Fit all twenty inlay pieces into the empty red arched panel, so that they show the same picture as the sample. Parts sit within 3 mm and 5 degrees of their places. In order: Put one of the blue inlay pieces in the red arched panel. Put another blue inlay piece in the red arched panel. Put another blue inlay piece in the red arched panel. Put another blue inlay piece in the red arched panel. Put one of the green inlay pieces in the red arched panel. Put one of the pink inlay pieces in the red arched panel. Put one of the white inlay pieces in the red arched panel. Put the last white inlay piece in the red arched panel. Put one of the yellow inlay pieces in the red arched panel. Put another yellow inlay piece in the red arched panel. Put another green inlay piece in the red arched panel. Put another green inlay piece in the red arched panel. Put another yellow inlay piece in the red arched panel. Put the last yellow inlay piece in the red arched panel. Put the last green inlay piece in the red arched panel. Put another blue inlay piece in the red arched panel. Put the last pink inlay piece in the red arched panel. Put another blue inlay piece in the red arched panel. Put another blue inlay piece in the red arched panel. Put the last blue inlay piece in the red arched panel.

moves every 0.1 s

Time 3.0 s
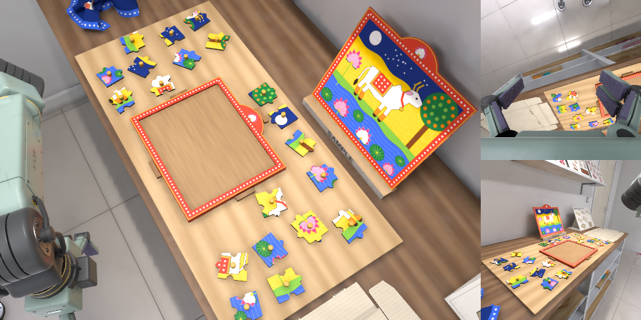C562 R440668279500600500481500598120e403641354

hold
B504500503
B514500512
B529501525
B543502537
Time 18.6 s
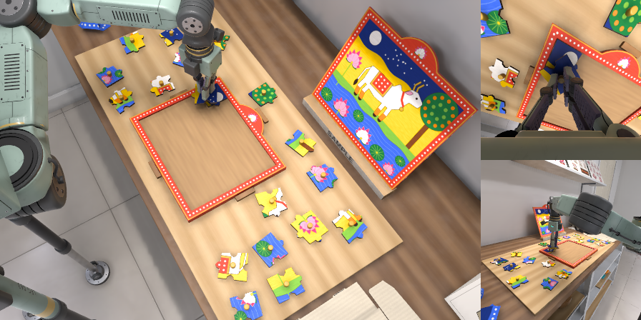C562 R478718414500600500589500455009e385660419

R531503478500459500500e532499502
R524504483500467500500e525500501
R515507489500479499500e515509503
R508510495500489499500e508513504
R503509498500495500500e503512504
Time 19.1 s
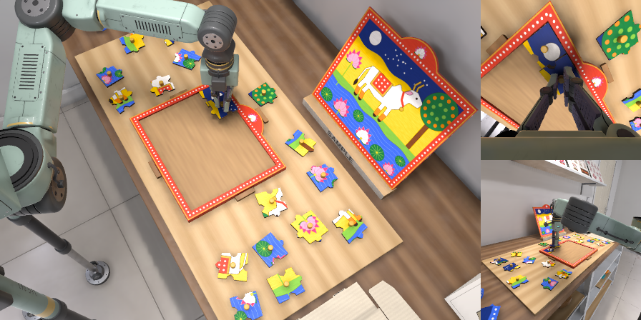C562 R487722408500600500600500496009e397662421

R501507499e501506502
hold
hold
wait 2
R500501500
R500503500
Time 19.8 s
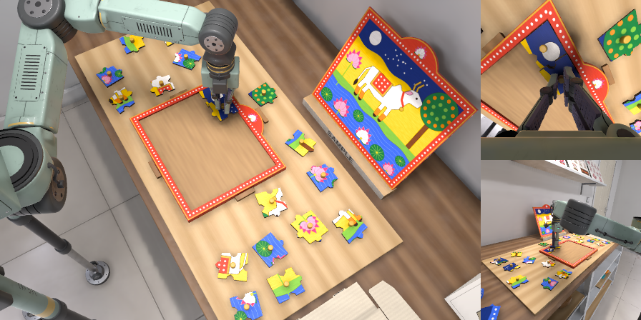C562 R487723408500600500600500497009e398664421

R501505500
R500506500
R500505500
R500505500
R500504500
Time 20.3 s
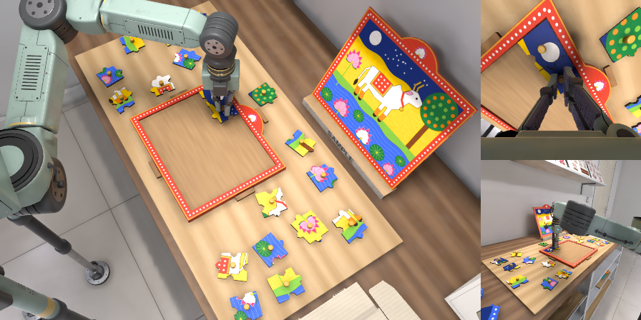C562 R487725408500600500600500497009e398665421

hold
hold
hold
R500500500500500500513
hold
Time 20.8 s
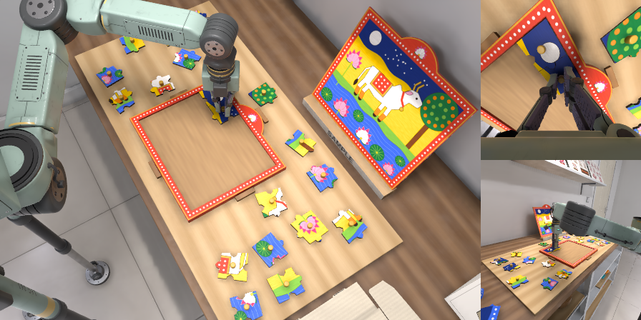C562 R487726408500600500600500497013e398665422

hold
hold
hold
hold
R500498500
R500494500
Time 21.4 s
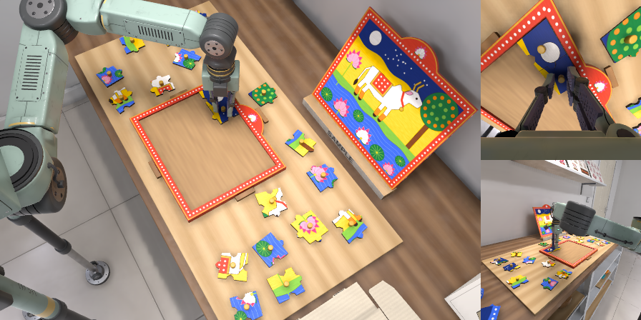C562 R487725408500600500600500497022e398665421

R500489501500500499528
R498484504
R492483514
R485486527
R478492540
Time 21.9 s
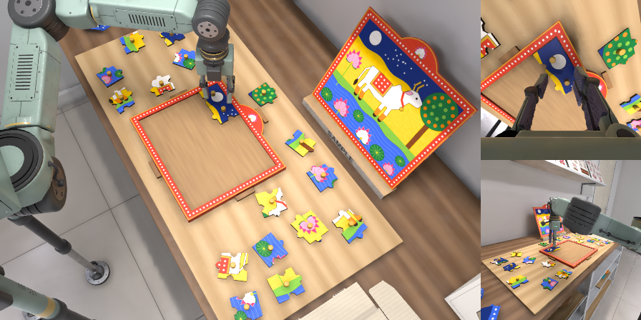C562 R483718416501600500600499497049e394662421

R471497551
R468499557
R467500561
R467501559
R467501560
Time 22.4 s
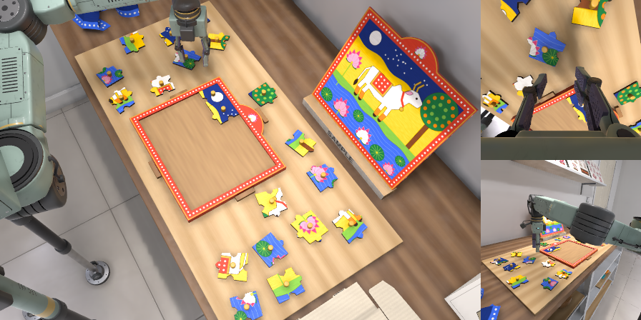C562 R466718446501600499600499497050e380665420

R467500560
R467500559
R470500554
R475500546
R482500534
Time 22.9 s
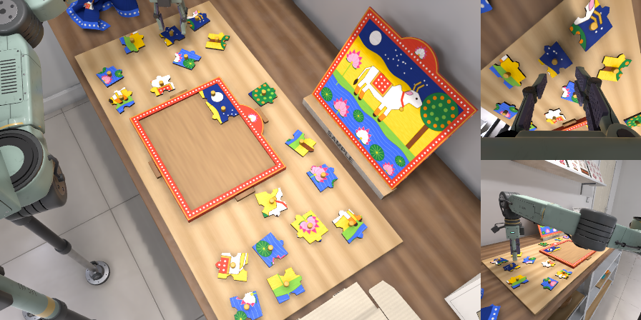C562 R450718473501600499600499497050e377668420

R490500519
R497500508
hold
hold
R500500500
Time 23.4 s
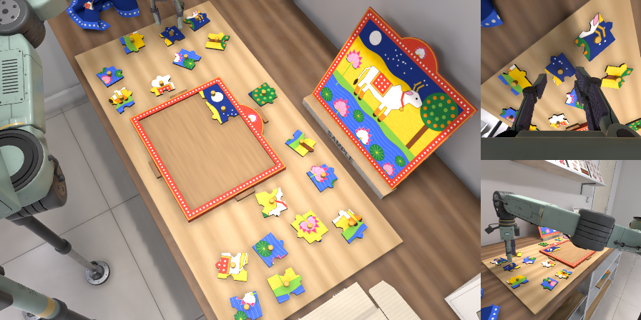C562 R448718477500600500600500497050e378669421

hold
R500504500500500500474
R500512499
R499519499
R499522499
R500519500
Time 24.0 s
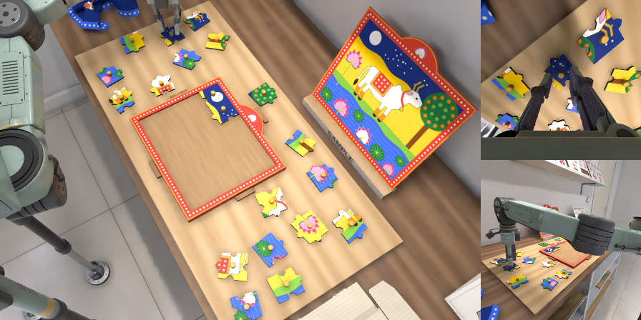C562 R448723476500600500600500497031e377672421

R500514500
R500508500
hold
hold
R500500500500500500476
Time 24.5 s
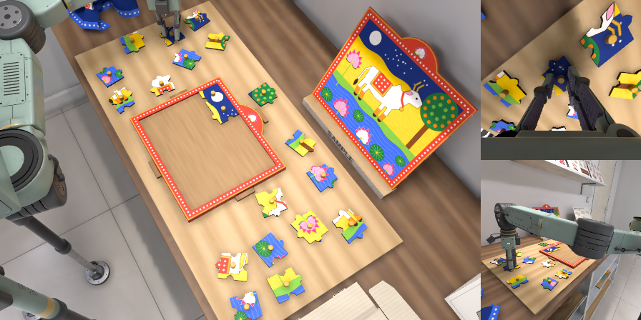C562 R448728476500600500600500497024e376674421

hold
hold
hold
hold
hold
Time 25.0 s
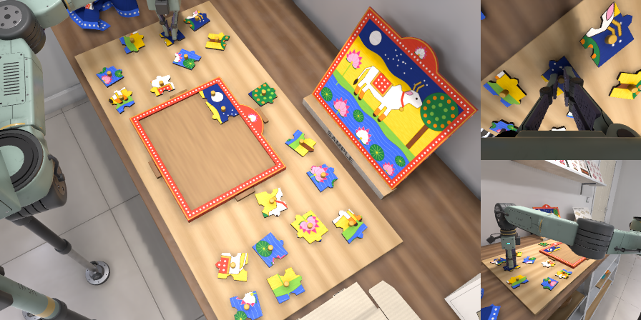C562 R448728476500600500600500497009e376674421

hold
hold
R500494500
R500489499
R502482497
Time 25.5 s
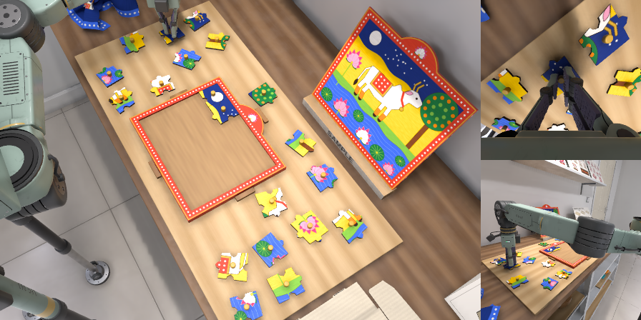C562 R448725476500600500600500497009e376672421

R504479493e502493499
R511480481
R519486467500501501500
R527493454500502501500
R532497445499502500500
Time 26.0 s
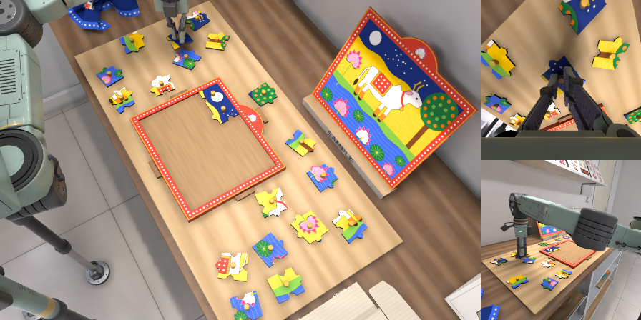C562 R456718463500600501600500496009e377668420

R533500442499502500500
R534500440499502500500
R535500439499502500500
R534500441
R535500440499502499500
